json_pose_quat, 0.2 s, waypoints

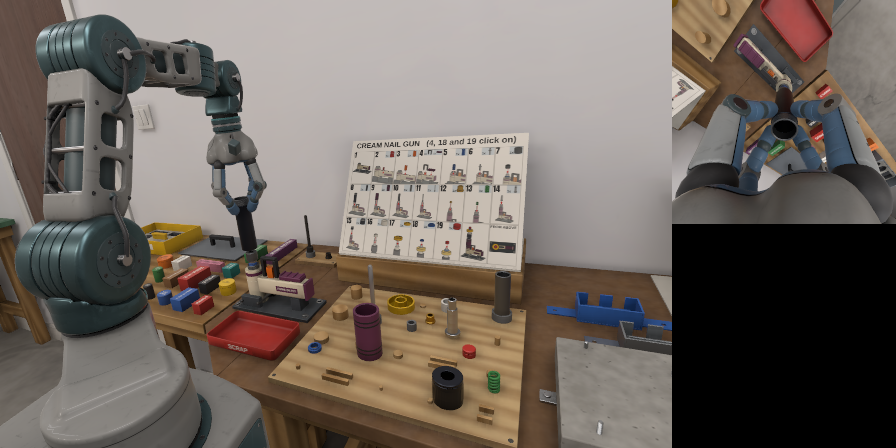R 543 162 237, 0 0 -100, 9 100 0, 31, tips 0 -25 157, 25 0 157, 0 25 157, -25 0 157. Base. Camera -156 -351 446, 88 37 -31, 35 -93 -11
{"arm": {"position": [0.543, 0.162, 0.237], "rotation": [0.001, -0.043, -0.999, 0.001], "gripper": 0.031, "thumb": [0.000, -0.025, 0.157], "index": [0.025, 0.000, 0.157], "middle": [0.000, 0.025, 0.157], "ring": [-0.025, 0.000, 0.157]}, "base": [0.000, 0.000, 0.000]}

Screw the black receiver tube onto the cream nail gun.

{"arm": {"position": [0.543, 0.160, 0.228], "rotation": [-0.001, -0.044, -0.999, 0.001], "gripper": 0.017, "thumb": [0.000, -0.017, 0.155], "index": [0.013, 0.000, 0.152], "middle": [0.000, 0.013, 0.152], "ring": [-0.014, 0.000, 0.153]}}
